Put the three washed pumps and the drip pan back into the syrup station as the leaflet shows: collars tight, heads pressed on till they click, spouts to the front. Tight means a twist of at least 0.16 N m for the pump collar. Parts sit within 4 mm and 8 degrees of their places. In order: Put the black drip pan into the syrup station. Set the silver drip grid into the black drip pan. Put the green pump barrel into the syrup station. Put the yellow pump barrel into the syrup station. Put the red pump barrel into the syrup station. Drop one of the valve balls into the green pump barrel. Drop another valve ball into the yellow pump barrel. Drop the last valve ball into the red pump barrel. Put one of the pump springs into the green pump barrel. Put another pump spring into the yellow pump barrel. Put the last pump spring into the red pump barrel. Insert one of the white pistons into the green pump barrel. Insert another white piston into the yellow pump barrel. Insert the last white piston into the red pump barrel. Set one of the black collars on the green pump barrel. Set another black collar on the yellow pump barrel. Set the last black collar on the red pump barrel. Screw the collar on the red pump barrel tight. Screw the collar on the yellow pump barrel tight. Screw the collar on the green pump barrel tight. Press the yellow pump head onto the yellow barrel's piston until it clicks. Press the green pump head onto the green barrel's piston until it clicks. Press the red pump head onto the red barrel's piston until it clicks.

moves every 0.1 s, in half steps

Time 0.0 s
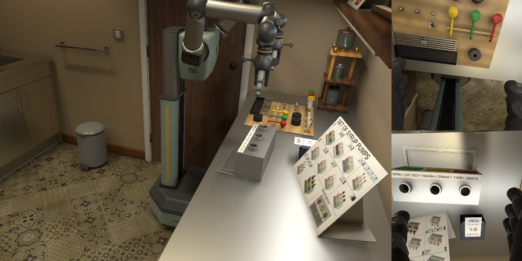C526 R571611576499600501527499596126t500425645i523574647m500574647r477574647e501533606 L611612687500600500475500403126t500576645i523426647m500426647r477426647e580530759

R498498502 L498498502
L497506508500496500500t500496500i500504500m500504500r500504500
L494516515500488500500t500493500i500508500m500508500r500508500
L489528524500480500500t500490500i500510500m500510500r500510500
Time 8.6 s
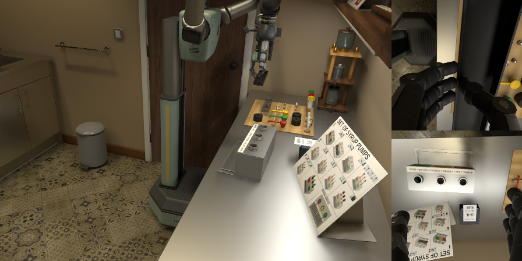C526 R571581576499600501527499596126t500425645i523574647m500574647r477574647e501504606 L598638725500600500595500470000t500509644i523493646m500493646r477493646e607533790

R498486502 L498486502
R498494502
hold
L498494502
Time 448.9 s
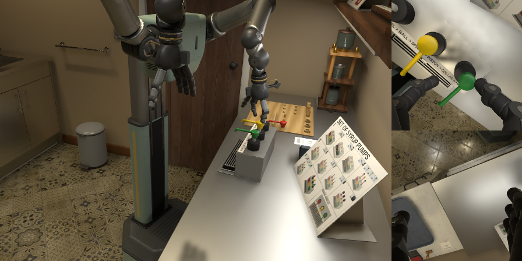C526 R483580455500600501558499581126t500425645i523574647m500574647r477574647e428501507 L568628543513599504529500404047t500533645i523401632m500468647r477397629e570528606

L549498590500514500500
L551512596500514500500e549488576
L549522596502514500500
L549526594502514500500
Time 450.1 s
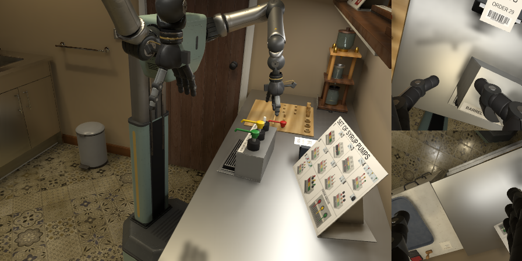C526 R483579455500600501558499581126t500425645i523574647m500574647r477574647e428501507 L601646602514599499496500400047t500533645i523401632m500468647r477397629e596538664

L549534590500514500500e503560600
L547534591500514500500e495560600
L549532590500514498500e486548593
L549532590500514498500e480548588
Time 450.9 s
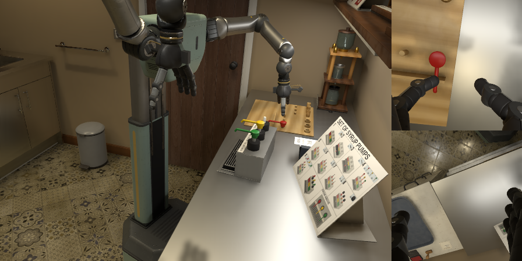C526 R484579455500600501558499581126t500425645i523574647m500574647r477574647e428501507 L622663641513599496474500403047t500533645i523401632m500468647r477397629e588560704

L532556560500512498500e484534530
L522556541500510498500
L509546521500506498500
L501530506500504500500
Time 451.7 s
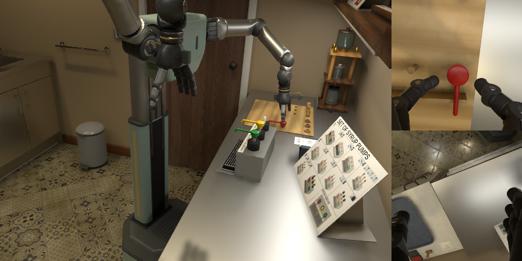C526 R484579455500600501558500581126t500425645i523574647m500574647r477574647e428501507 L626675648513599495468500405047t500533645i523401632m500468647r477397629e586566707

hold
hold
L498498498
hold
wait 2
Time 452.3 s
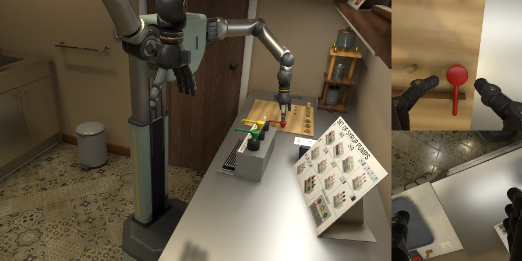C526 R484580455500600501558500581126t500425645i523574647m500574647r477574647e428501507 L626675648513599495468500405047t500533645i523401632m500468647r477397629e586566707

L500510500t500497500i500496497m500503500
L500524500t500493500m500507500
L500528500t500490500m500510500
L500524500500500498500
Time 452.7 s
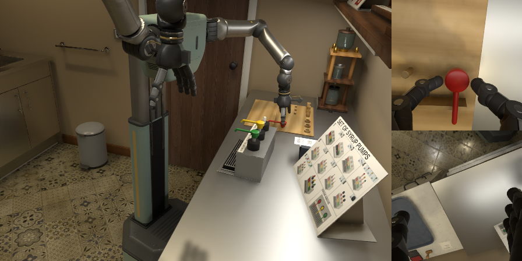C526 R484580455500600501558500581126t500425645i523574647m500574647r477574647e428501507 L627680648513599495468500405034t500527645i523398630m500475647r477397629e587567705

L498514500t500494499i500501500m500508498r500501501
Lt500488496i500504503m500519493r500504503
Lt500481493i500506505m500529487r500506505
Lt500480492i500506505m500530487r500506505
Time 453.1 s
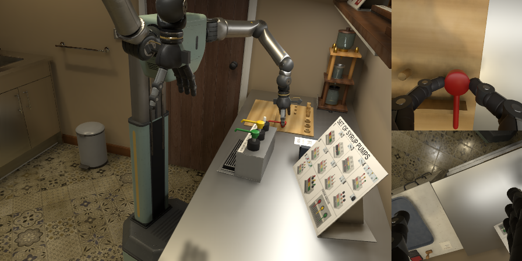C526 R484579455500600501558500581126t500425645i523574647m500574647r477574647e428501507 L627681648514599495468500405028t500524644i523402633m500478646r477402633e587568705

Lt500479492i500506505m500530487r500506505
Li500507505r500506505
L498494502i500507504r500507505
L498478502i500507504r500506504
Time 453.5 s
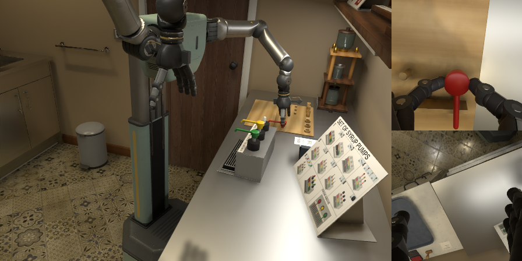C526 R484580455500600501558500581126t500425645i523574647m500574647r477574647e428501507 L627681648513599495468500405028t500524644i523411639m500478646r477409639e587568705

L498458498i500507504
L493442493i500507504r500504502
L484434484i500507504r500504502
L469432466502502500500i500507503r500504502
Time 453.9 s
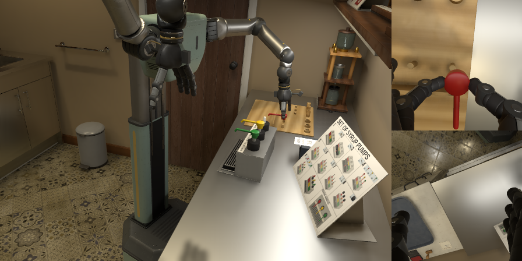C526 R484579455500600501558500581126t500425645i523574647m500574647r477574647e428501507 L624668645514599495468500405028t500524644i523418643m500478646r477415642e585565708

L457434447r500505502
L449442434500504502500
L444452429i500501501r500505502e526474452
L442456427500502500500
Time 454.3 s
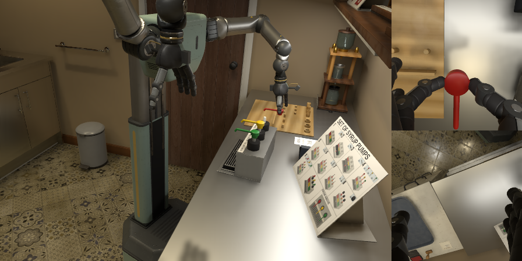C526 R484579455500600501558500581126t500425645i523574647m500574647r477574647e428501507 L613656630513599495465500406028t500524644i523422645m500478646r477420644e589560702

L442458427500502500500
L440462429
L439460425500504502500e526468424
L439460425e521450418
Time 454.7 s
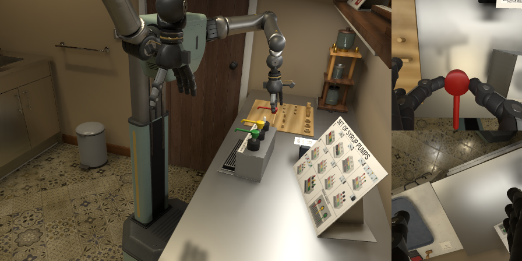C526 R484580455500600501558500581126t500425645i523574647m500574647r477574647e428501507 L601648614513599495463500407028t500524644i523422645m500478646r477421644e594555688

L442460427500502500500e517452413
L440460427500502500500e510450412
L440460427500504500500e502444407
L442462429e496450408
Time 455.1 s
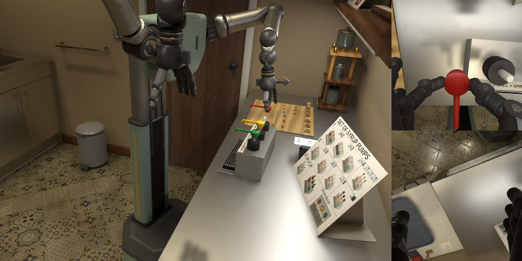C526 R483580455500600501558500581126t500425645i523574647m500574647r477574647e428501507 L588639597514599495462501408028t500524644i523422645m500478646r477421644e597543669

L444464431500502502500e485444407
L453472438e485458421
L464482446498502500500e487478435
L483498464
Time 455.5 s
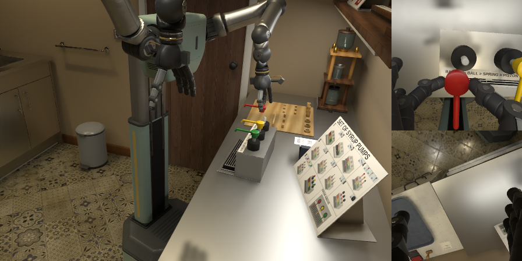C526 R483580454500600501558499581126t500425645i523574647m500574647r477574647e428501507 L579634584513599495461501408028t500524644i523422645m500478646r477421644e594534651

L499508478
L503510492
hold
hold
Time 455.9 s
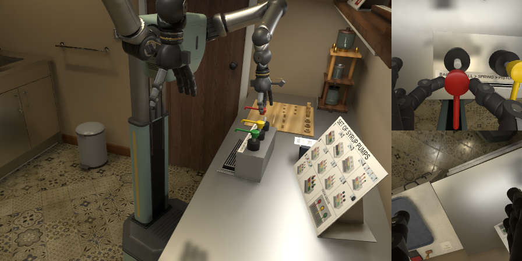C526 R484580455500600501558500581126t500425645i523574647m500574647r477574647e428501507 L580636581513599495461500408028t500524644i523422645m500478646r477421644e594535648

hold
hold
L500498502
L502498502500502500500
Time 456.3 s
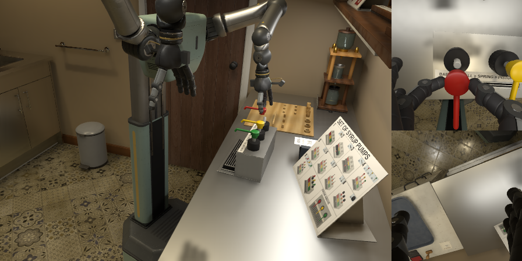C526 R483580455500600501558499581126t500425645i523574647m500574647r477574647e428501507 L579636581513599494460500408028t500524644i523422645m500478646r477421644e594535648

L506500499
L510502499500504500500
L510502499
L508502499500502500500
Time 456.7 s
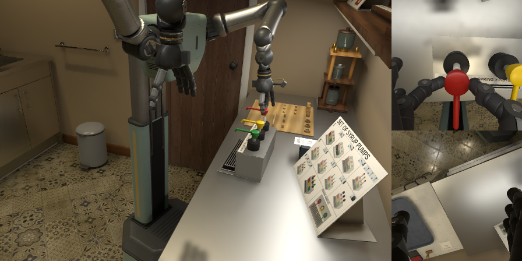C526 R483580455500600501558499581126t500425645i523574647m500574647r477574647e428501507 L582636580513599494458500409028t500524644i523422645m500478646r477421644e594535648

L508504499500504500500
L508504499
L506506501500502500500
L502508502
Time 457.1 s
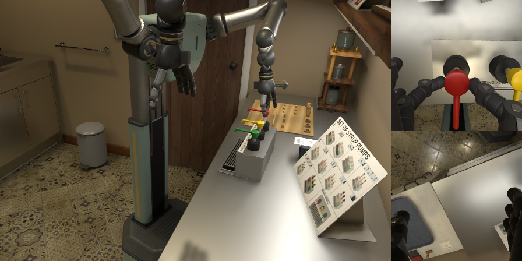C526 R483580455500600501558499581126t500425645i523574647m500574647r477574647e428501507 L583638580513599494456501410028t500524644i523422645m500478646r477421644e594536648

L500510502
L498510502
L499510504
L501510504
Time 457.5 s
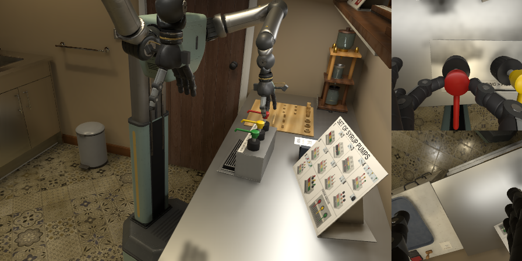C526 R483580455500600501558499581126t500425645i523574647m500574647r477574647e428501507 L583640580513599495456501410028t500524644i523422645m500478646r477421644e595538647

L500510502
L498510502
L498508502
hold
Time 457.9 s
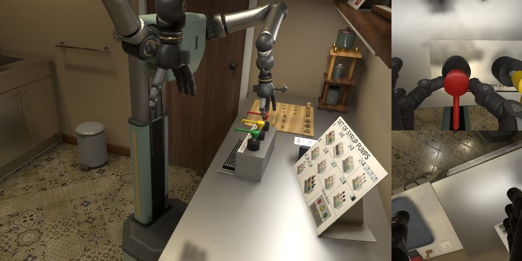C526 R483580455500600501558499581126t500425645i523574647m500574647r477574647e428501507 L583642580513599494456501410028t500523644i523422645m500478645r477421644e595539646

L500498502
hold
hold
hold
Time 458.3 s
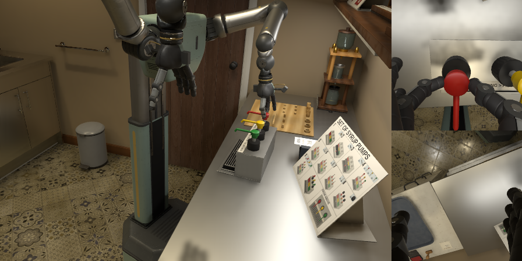C526 R483580455500600501558499581126t500425645i523574647m500574647r477574647e428501507 L583642580513599495456501410028t500524644i523422645m500478646r477421644e595539646

L500500502
hold
L500504502t500470486i500498499m500544475r500499500
L500508502t500461477m500554460
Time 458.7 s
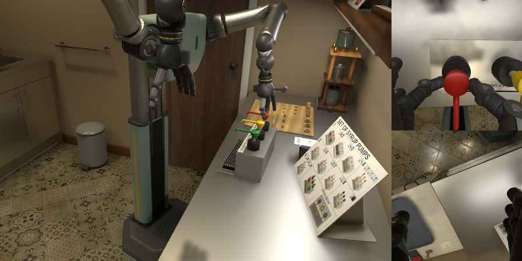C526 R483580455500600501558499581126t500425645i523574647m500574647r477574647e428501507 L583642580513599494456501410027t500523644i523422645m500478645r477420644e595539646

L500512502t500460476i500499499m500555458r500501500
L500518502r500502501
L502522502t500462478i500501500
L503526504
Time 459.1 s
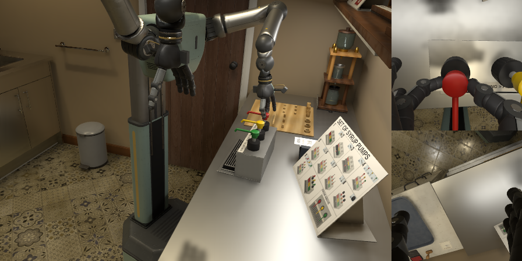C526 R483580455500600501558499581126t500425645i523574647m500574647r477574647e428501507 L583642579513599494456501410026t500521642i523422645m500477645r477422645e595539646

L501528504
hold
hold
L503520504
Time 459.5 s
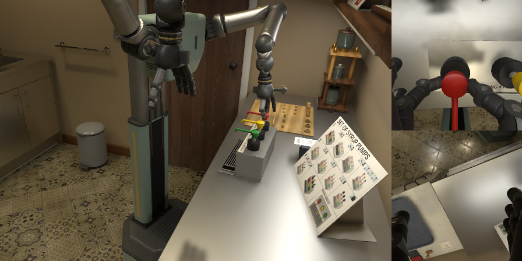C526 R483580455500600501558499581126t500425645i523574647m500574647r477574647e428501507 L583643579513599494456501410026t500520642i523422645m500477645r477422645e595540646

L503514506
L503508504
L503504504
L503498504
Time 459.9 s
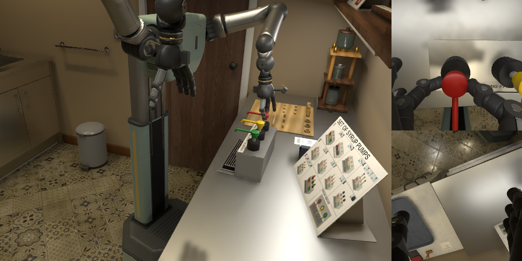C526 R483580455500600501558499581126t500425645i523574647m500574647r477574647e428501507 L583643579513599495456501410026t500521642i523422645m500477645r477422645e595540646

L501494504498500500500
L501494504
hold
hold
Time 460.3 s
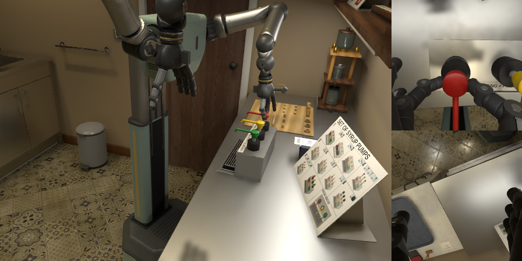C526 R483580455500600501558499581126t500425645i523574647m500574647r477574647e428501507 L583642580512599494456500410026t500521643i523422645m500477646r477422645e595540647

L500494502t500479491m500534484
L502492502t500499500m500501500
Lt500501500m500500501
L502492502m500500499
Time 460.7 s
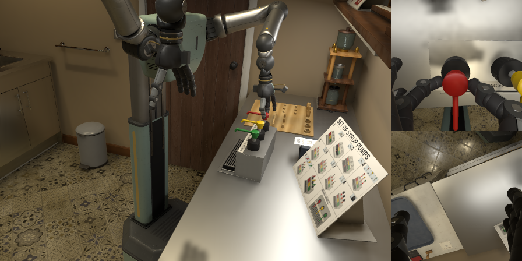C526 R483580455500600501558499581126t500425645i523574647m500574647r477574647e428501507 L583642579513599494456500410031t500524643i523422645m500475647r477422645e595539647

Lt500500499m500501499
L499496504t500500499i500498499m500500499r500498499
L499496504t500504500i500497499m500496500r500497499
L499496504t500509501i500487493m500493500r500487493
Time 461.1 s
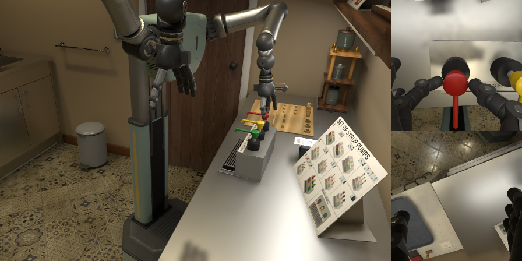C526 R483580455500600501558499581126t500425645i523574647m500574647r477574647e428501507 L583641579513599494456500410035t500526643i523420644m500473646r477419644e595539647

Lt500509501i500483490r500485491
Lt500506501i500484490r500483489
Lt500503501i500488491m500499500r500488491
Li500492494r500492493
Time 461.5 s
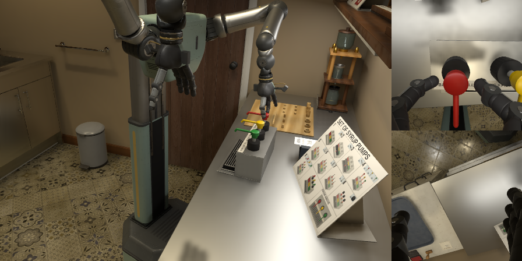C526 R483580455500600501558499581126t500425645i523574647m500574647r477574647e428501507 L583641579513599494456500410047t500533644i523402632m500468646r477401633e595539647

Li500495496
Lr500496496
L499500504r500493494
L499500506
Lr500496496
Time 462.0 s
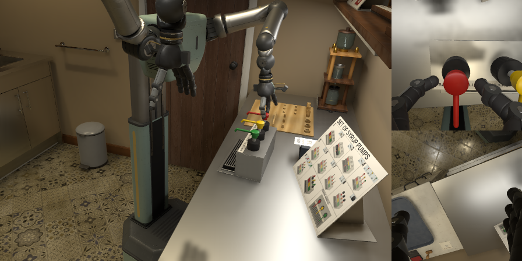C526 R483580455500600501558499581126t500425645i523574647m500574647r477574647e428501507 L583641580513599494456500410048t500534645i523398630m500468646r477399630e595539647

hold
hold
L501478504
L499458504t500502500m500498500
